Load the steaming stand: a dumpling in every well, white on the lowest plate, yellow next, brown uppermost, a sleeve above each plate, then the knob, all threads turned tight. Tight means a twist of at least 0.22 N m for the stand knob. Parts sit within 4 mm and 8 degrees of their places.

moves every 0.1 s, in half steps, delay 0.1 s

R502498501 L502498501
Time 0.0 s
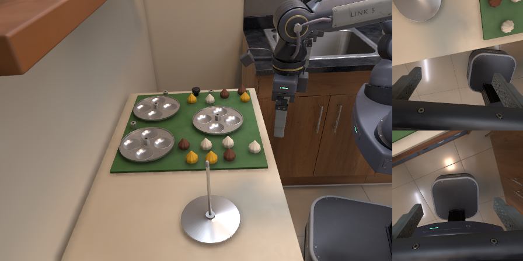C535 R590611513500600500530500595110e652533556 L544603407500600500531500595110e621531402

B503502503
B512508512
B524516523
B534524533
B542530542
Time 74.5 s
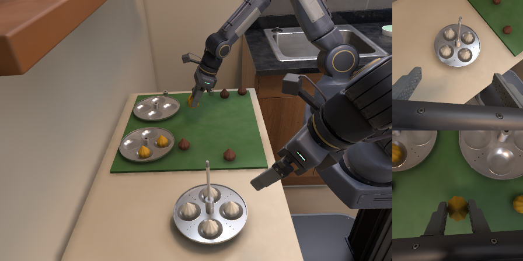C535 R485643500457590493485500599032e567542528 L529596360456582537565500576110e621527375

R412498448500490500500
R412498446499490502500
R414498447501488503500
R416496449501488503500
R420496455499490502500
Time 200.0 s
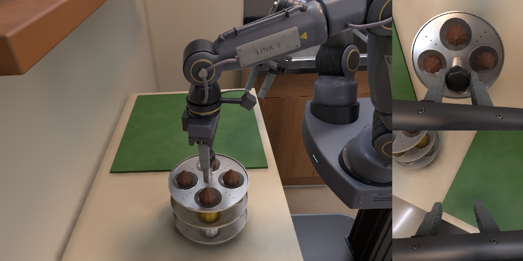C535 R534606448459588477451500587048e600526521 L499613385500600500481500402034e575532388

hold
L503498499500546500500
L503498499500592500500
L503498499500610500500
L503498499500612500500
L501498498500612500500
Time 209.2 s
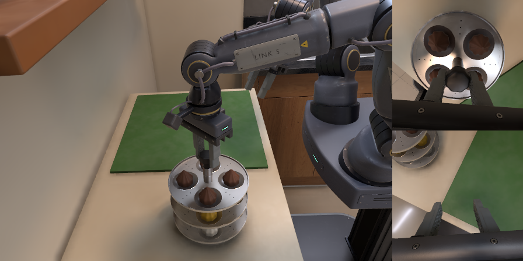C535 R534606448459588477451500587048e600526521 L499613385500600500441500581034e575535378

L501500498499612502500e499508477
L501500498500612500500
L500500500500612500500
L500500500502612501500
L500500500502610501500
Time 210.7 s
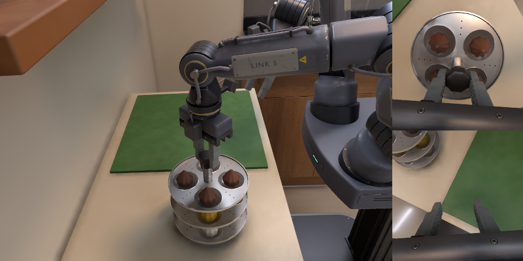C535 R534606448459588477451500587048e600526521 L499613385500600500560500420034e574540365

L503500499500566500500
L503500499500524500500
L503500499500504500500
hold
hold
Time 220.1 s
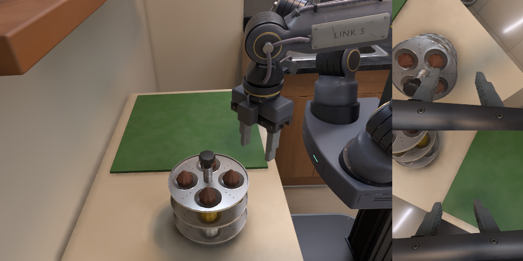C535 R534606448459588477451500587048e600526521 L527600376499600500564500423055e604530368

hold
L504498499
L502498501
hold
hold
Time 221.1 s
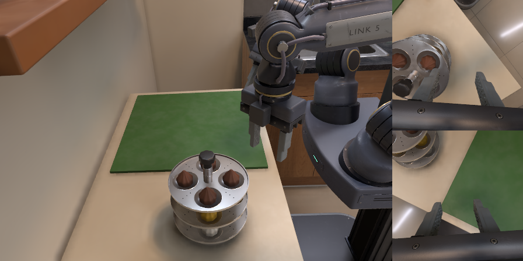C535 R534606448459588477451500587048e600526521 L530600375500600500567500426055e607529369

done
